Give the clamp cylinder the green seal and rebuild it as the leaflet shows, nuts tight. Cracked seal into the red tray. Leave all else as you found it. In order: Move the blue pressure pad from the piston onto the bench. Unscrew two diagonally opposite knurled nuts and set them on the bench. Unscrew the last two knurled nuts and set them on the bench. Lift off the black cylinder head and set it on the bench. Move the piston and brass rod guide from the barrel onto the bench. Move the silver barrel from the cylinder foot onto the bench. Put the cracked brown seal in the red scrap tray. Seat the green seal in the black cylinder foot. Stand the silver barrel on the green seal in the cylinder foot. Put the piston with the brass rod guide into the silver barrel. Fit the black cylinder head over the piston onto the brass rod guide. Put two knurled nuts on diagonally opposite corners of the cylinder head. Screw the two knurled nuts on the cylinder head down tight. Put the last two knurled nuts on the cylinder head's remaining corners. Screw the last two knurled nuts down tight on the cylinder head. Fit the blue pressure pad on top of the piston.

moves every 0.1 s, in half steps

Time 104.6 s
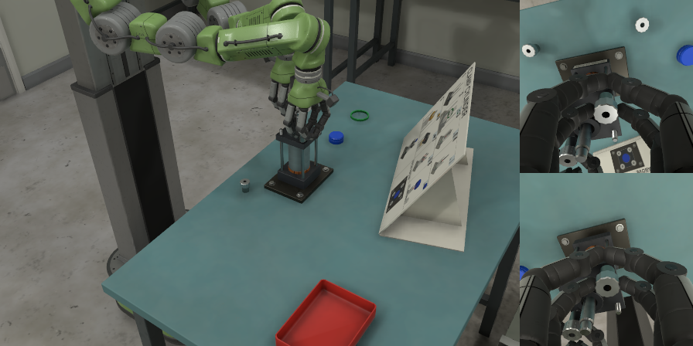C537 R518686533500600500427500431000t518493642i518504640m482518646r482482646e445632558 L509686561500600500573500569000t519506643i518495642m482482646r482518647e468650622

L494498499501486502500i500511494
R498498501 Lt500492496
hold
Le494460512
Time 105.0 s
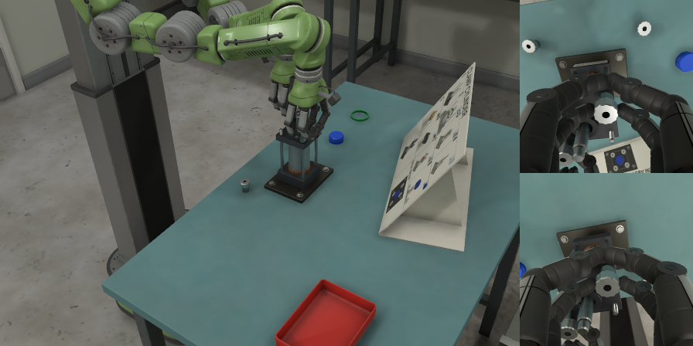C537 R518686533500600500429500430000t518493642i518504640m482519646r482483646e446632559 L508686561500600501571500571000t519506643i518495642m482482646r482518647e468650622

R497498503500496500500i500489495r500526488 L497498500500496500500
R501498507500460500500t500504498i500494497m500477490r500521491 L495498497499462498500t500496498i500506497m500520492r500478491
R503498510500428500500t500495502i500505503m500490497r500509497 L491498492499428498500t500504501i500497501m500510497r500489496
R498496504502478499500t500484504i500519505m500505500r500494500 L496498498500478500500t500515503i500484504m500497500r500503499
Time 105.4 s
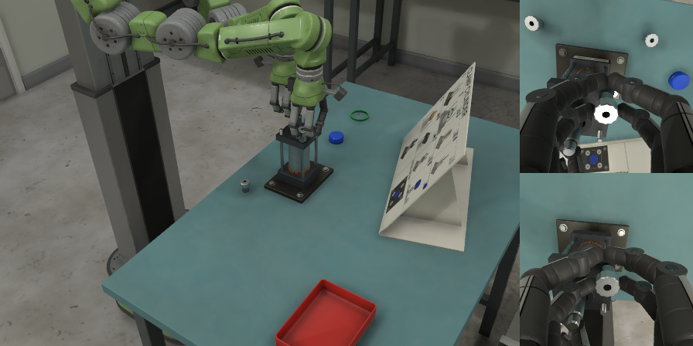C537 R519686534500600500453500412001t518490643i518506642m482519646r482482646e446630559 L508686560500600500547499588000t519509644i518493643m482482646r482519647e468651621

R492498493502556499500t500484504i500520505m500506500r500492501 L502498509500558500500t500518503i500481504m500493500r500507499
R487498490500600500500m500506500r500492501 L508498514500602500500t500513502m500492500r500507499
R484498493500612500500r500496501 L512498511500612500500i500492501m500495500
R482498494500612500500i500503501m500501500 L513498510500612500500r500502500
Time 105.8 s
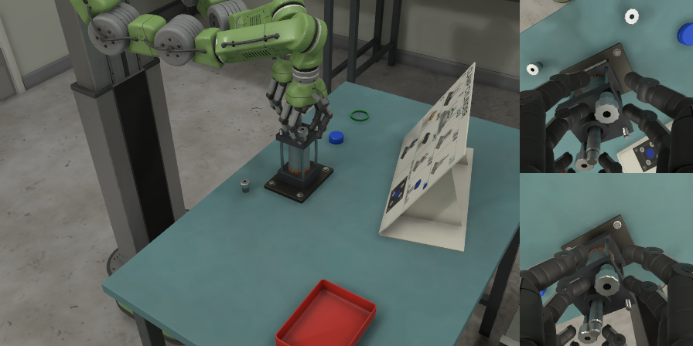C537 R517686532500600500407501464032t518476647i518524646m482525646r482474647e445634558 L510686562500600500594500535033t519525646i518476646m482474646r482526646e468648623

R482498497500612500500t500499500 L515498506500612500500m500501500
R480500501500610500500r500501500 L515498503500610500500m500501500r500499500
R481500505500612500500t500502500i500498500m500498500r500503500 L514498499500610500500t500498500i500502500m500502500
R482500507501612502500t500508500i500492500m500493500r500508500 L513498494500610500500t500493500i500507500m500507500r500493500
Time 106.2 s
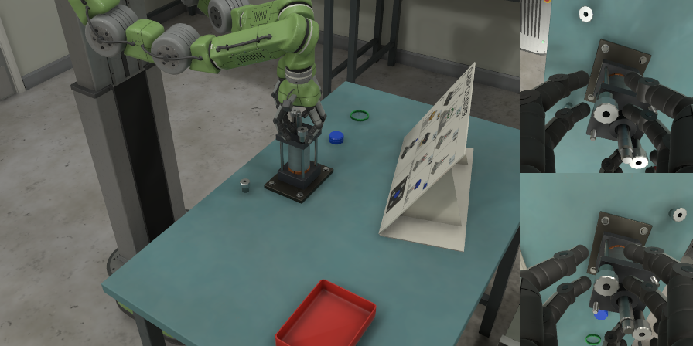C537 R513686532501600500410501544031t518477647i518524647m482524646r482476647e442639559 L513686562500600500590500456031t519524646i518476646m482476646r482525646e470644623

R485498510501606502500t500511500i500488500m500489500r500511500 L512498493499606498500t500489500i500511500m500511500r500489500
R491498508500568500500t500503499i500495499m500496499r500505499 L506498495499570498500t500496500i500506500r500489500
R495500504498518501500t500507497i500488495m500488496r500513495 L500498500499520498500t500495500i500505500m500499500r500501500
R502500499500460503500t500512494i500481490m500478490r500523489 L495500507500460500500t500498499i500503499m500505498r500496498
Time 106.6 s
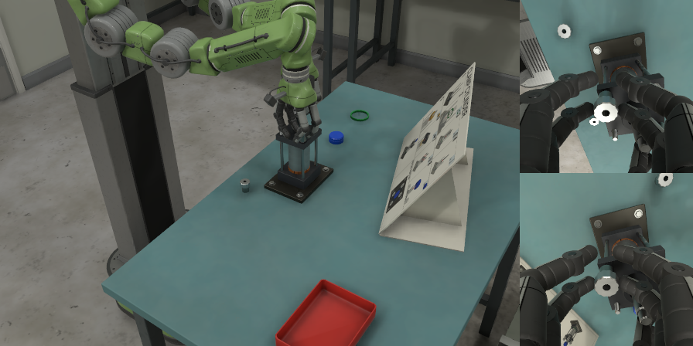C537 R512686533500600500431501573008t518487645i518511644m482519646r482481647e441642559 L515686561500600500568500427014t519515646i518485646m482480647r482520647e470641622

R508498494501416502500t500517492i500476488m500472487r500530486 L489500512500414500500t500492497i500511496m500514495r500487495
R512498493500394500500t500511494i500484492r500529486 L485498510500394500500t500487494i500520491m500524490r500476491
R513496497499388498500t500508496i500489495 L479498506500390500500t500484492i500523487m500530485r500471486
R514496502500388500500 L480498503500390500500i500516491
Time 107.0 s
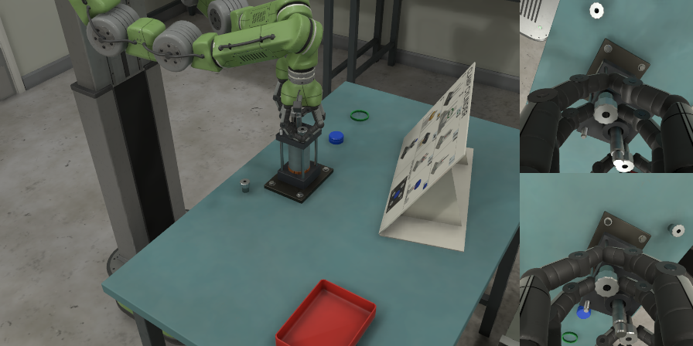C537 R515686531500600500400500505000t518492642i518503640m482518646r482482646e443637558 L512686563500600500600500495000t519507643i518496641m482482646r482518646e469646623

R514496504502390499500 L482498499500390500500t500490495m500529486
R513496507502390499500 L481498495500390500500
R513496510500390497500 L482496494500390500500r500472487
R510496512499390498500t500504498i500494497m500478491r500522490 L484496490500390500500t500494497i500508496m500523490r500477490
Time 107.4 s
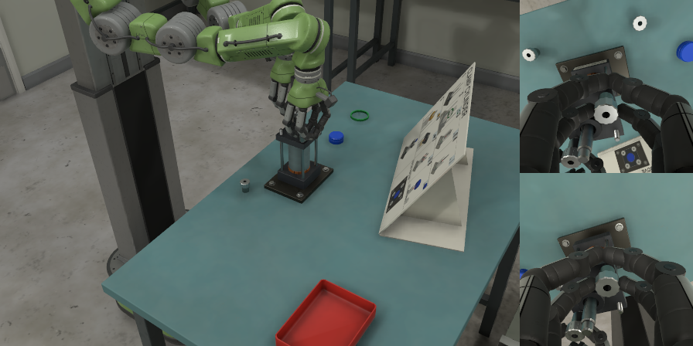C537 R518686533500600500428500431000t518492642i518503640m482519646r482482646e445632558 L508686561501600500572499569000t519507643i518496641m482482646r482518646e468650622

R507496515499400498500t500496502i500506503m500490497r500510497 L488498489498400501500t500503502i500496502m500511497r500489497
R499498506500470500500t500484504i500520506m500505501r500495500 L496498498498470501500t500515504i500482505m500496500r500504500
R492498493502556499500t500484504i500521506m500506501r500492501 L502498509500556500500t500517503i500480504m500492500r500507500
R487498490500602500500t500489502m500506500r500492500 L508498514500602500500i500484503m500492500r500507500
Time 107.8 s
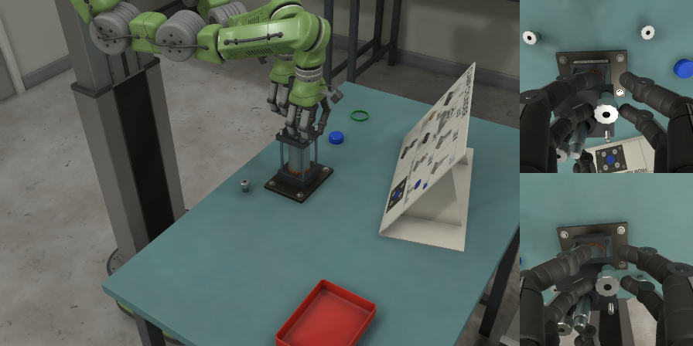C537 R518686533500600500429500430028t518477646i518521646m482523647r482477646e446631559 L508686561500600500571500570026t519522646i518480646m482477646r482523646e468650622

R482500491500612500500i500507501m500504500 L512498511500612500500
R482500494500612500500m500501500r500499500 L515500509500612500500m500499500r500501500
R482498497500612500500 L515498506500612500500
R480498501500612500500 L515498503500612500500
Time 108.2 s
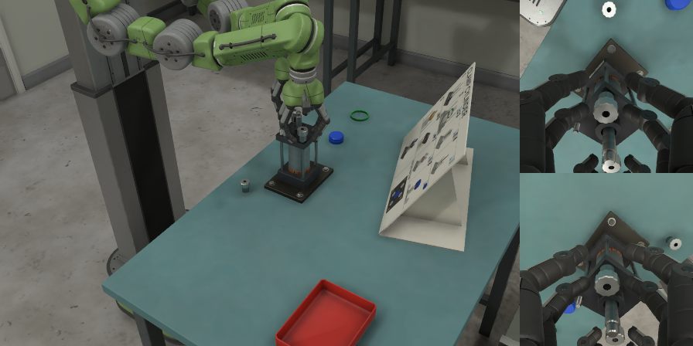C537 R515686531500600500400500505034t518475647i518525647m482526647r482475646e444636558 L512686563500600500600500495034t519525646i518475647m482474646r482526646e469646623

R481498505500612500500t500502500i500497500m500498500r500502500 L514498499500610500500t500498500i500502500m500502500r500498500
R482500509500612500500t500508500i500491500m500492500r500507500 L512498496499610498500t500493500i500508500m500507500r500493500
R485500510501606502500t500511500i500489500m500488500r500512500 L511498494499606498500t500489500i500511500m500511500r500488500
R489498506501568502500t500505499i500492498m500492498r500508498 L506498495499570498500t500498499i500503499m500503499r500497499
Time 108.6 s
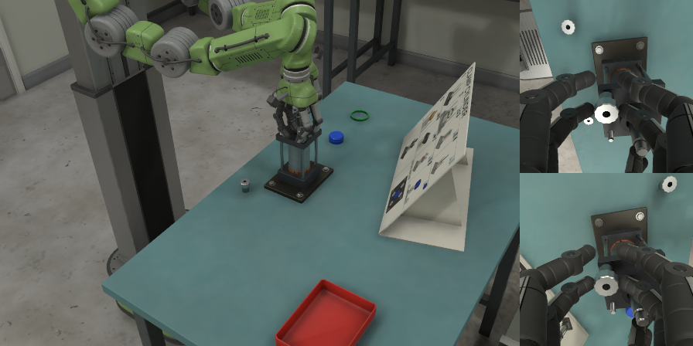C537 R512686533501600500432500573016t518484647i518516647m482519647r482480647e441642559 L515686561500600500568500427017t519516646i518483647m482480647r482520647e470642622

R497498503500518500500t500509495i500484493m500484493r500517493 L502498499500520500500t500494497i500510496m500510496r500489496
R503500497500460500500t500514492i500477488m500474487r500526487 L494498505500460500500t500489495i500518491m500521491r500479491
R508498494500416500500t500515493i500479489m500472486r500528487 L488498510499414498500t500483493i500525488m500528487r500472487
R511496494500394500500t500509496i500488493 L482498509499394498500i500517491
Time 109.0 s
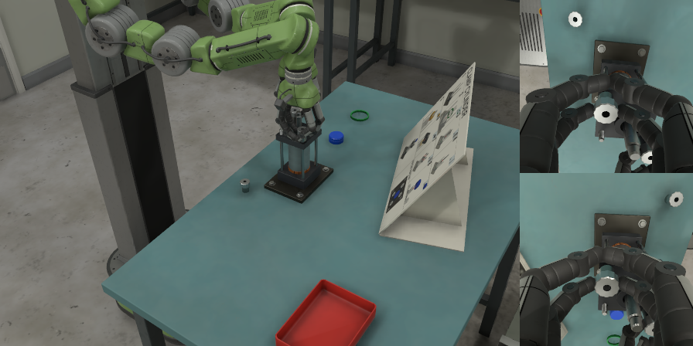C537 R513686532500600501410500544000t518492642i518503640m482518646r482482646e442640559 L513686562500600500590499456000t519508642i518497640m482482646r482518646e470643623

R513496497500390500500i500489494 L482498507500390500500t500492497i500511495
R516496500499388498500 L481496502501388502500t500493496i500510495
R515496503499388498500 L482496499500388500500
R512498506500390500500 L482498497500390500500
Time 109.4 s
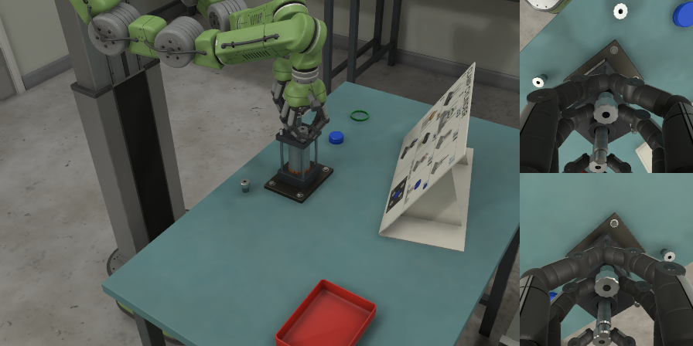C537 R517686532499600500407500464000t518492642i518503640m482518646r482482646e444635558 L510686562501600500593499536000t519508642i518497640m482482645r482518646e469648623

R512498511500390500500m500473487 L483500495500390500500m500526488
R510496512500390497500t500504499i500494498m500478491r500522491 L485498491500390500500t500496498i500505497m500521491r500479491
R506498513502400499500t500496502i500506503m500490497r500509497e505474503 L488498489498400501500t500505502i500494503m500509497r500491497
R499498506500472500500t500485504i500520505m500505500r500495500 L496498498498472501500t500515504i500480506m500495501r500505501
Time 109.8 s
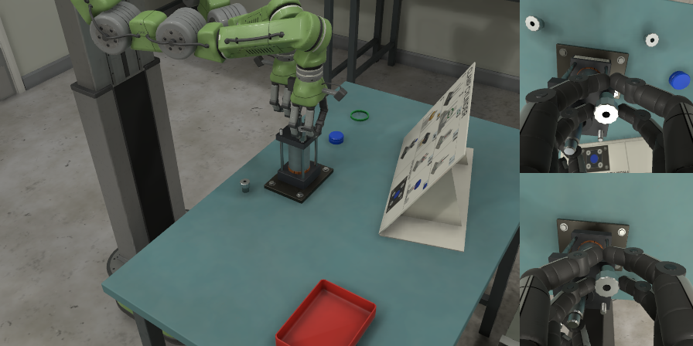C537 R519686534499600500453500412001t518489643i518506642m482519646r482481646e446630559 L508686560500600500547500588001t519511643i518494642m482481646r482519646e468651621

R493498495499556498500t500484504i500521505m500507501r500493501 L503498510500556500500t500516504i500479506m500493501r500507501
R487498490499602498500m500507500r500493500 L508498514500602500500m500493501r500507501
R482498491500612500500r500496501 L510498512500612500500r500504500
R482498494500612500500m500501500r500499500 L512500508500612500500m500499500r500501500
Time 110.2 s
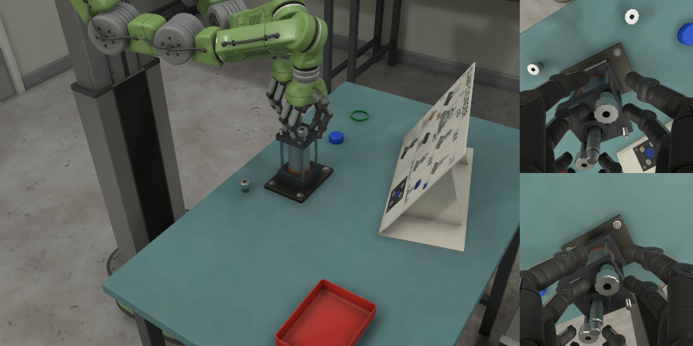C537 R516686532500600500406500465033t518475647i518525647m482526646r482474647e445633558 L510686562500600500594500535034t519525647i518476647m482474647r482526647e468648623

R482500497500610500500 L515498506502610499500
R480500501500610500500 L517498502502610499500
R481500505500612500500t500503500i500498500m500498500r500502500 L514498499500612500500t500498500i500502500m500502500r500498500
R482498507500612500500t500509500i500492500m500493500r500508500 L513498494500612500500t500492500i500508500m500508500r500492500
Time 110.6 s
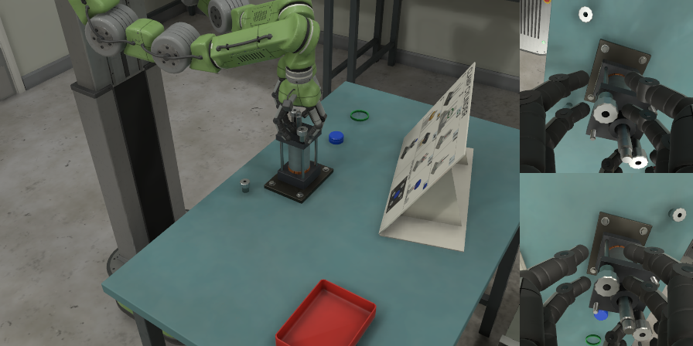C537 R513686532501600500406501535033t518476647i518525647m482525646r482475646e442639559 L513686562500600500594500465033t519525647i518475647m482475647r482525647e470644623

R485498510501606502500t500511500i500489500m500488500r500512500 L511498494499606498500t500491500i500509500m500509500r500491500
R489498509501568502500t500505498i500493498m500493498r500507498 L506498495499568498500t500495499i500508498m500508498r500492498
Rt500510495i500485494m500484494r500516494 Lt500490495i500517493m500517493r500483493
Rt500515492i500478489m500474488r500526488 Lt500484492i500524488m500527487r500473487
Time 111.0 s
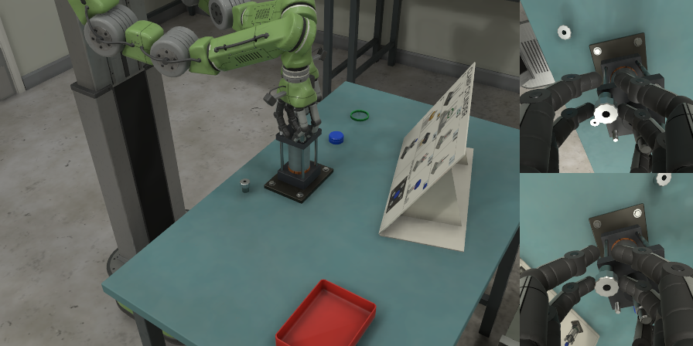C537 R512686533500600500435500576003t518490643i518509643m482519646r482482646e441641559 L515686561500600500565500424004t519512643i518492643m482482646r482518646e471641622

Rt500515493i500478489m500472487r500528487 Lt500485493i500522489m500528487r500472487
Rt500509496i500487493r500528487 Li500512494r500472487
Ri500488494 Lt500492497
hold
hold
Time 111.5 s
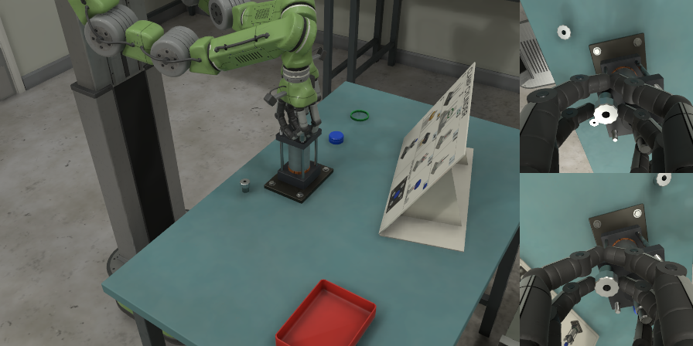C537 R512686533500600500435500576000t518493642i518504641m482518646r482482646e441641559 L515686561501600500565500424000t519508642i518497641m482482646r482518646e470641622

Lt500492496
hold
hold
Re503500497 Le501484502
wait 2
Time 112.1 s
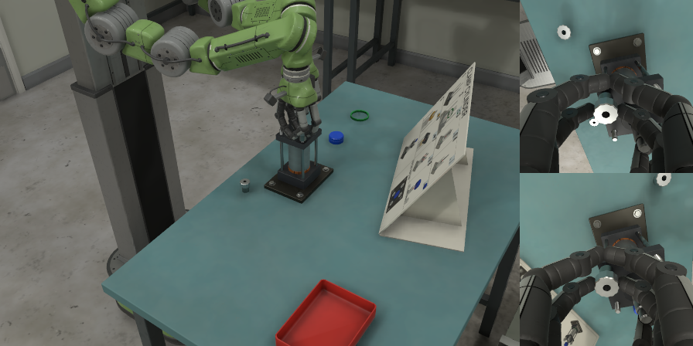C537 R512685533500600500435500576000t518493642i518504641m482518646r482482646e441641559 L515685561501600500565500424000t519508642i518497641m482482646r482518646e470639623

hold
R498498501
hold
R500498500500486500500 L495498504500486500500
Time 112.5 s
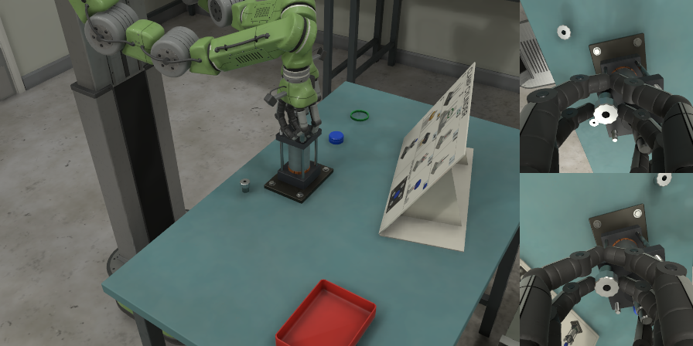C537 R512686533500600500435500576000t518493642i518504641m482518646r482482646e441641559 L515686561501600500565500424000t519508642i518497641m482482646r482518646e470639623

R505498496500446500500 L491498508500446500500
R508498494500408500500 L486498511500408500500
R512498496499392498500 L483498508500392500500
R513498497499390498500 L481498505500390500500
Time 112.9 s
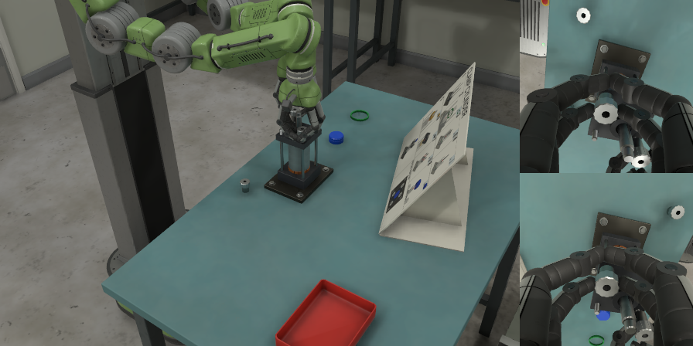C537 R514686532500600500404500529000t518493642i518504641m482518646r482482646e443638558 L513686562501600500596499471000t519508642i518497641m482482646r482518646e469643624

R514496502500390500500 L480498501498390501500
R514496504502390499500 L482498499498390501500
R513498507502390499500 L483500495500390500500
R512498511499390498500 L484498493500390500500
